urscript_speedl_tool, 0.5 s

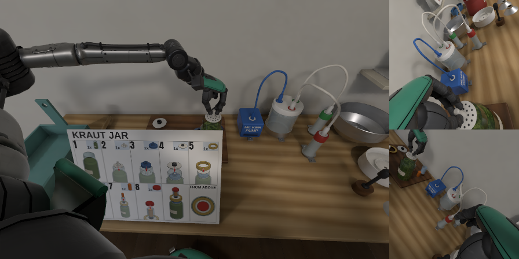R 435 193 148, 0 100 1, -26 0 97, 96, tips 15 -12 123, 21 106 124, 4 106 125, -13 107 122, -28 104 102. L 50 353 428, 0 100 0, -94 0 -35, 3, tips 15 -37 125, 24 -56 126, 7 -53 126, -10 -43 56, -22 -41 51. Base. Head 30 42. Camera 575, -3 72 69, 100 4 0

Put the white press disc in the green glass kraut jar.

speedl(in_tool([0.000, 0.000, 0.000, 0.00, 0.00, 0.00]), a=5) # right
rq_move(0) # right
set_thumb([0.000, 0.000, 0.000]) # right
set_index([0.000, 0.000, 0.000]) # right
set_middle([0.000, 0.000, 0.000]) # right
set_ring([0.000, 0.000, 0.000]) # right
set_little([0.000, 0.000, 0.000]) # right
speedl(in_tool([0.000, 0.003, 0.023, 0.00, 0.00, 0.00]), a=5) # left
rq_move(255) # left
set_thumb([0.000, 0.000, 0.000]) # left
set_index([0.000, 0.000, 0.000]) # left
set_middle([0.000, 0.000, 0.000]) # left
set_ring([0.000, 0.000, 0.000]) # left
set_little([0.000, 0.000, 0.000]) # left
set_base([0.000, 0.000, 0.000])
set_head([0.00, 0.00])
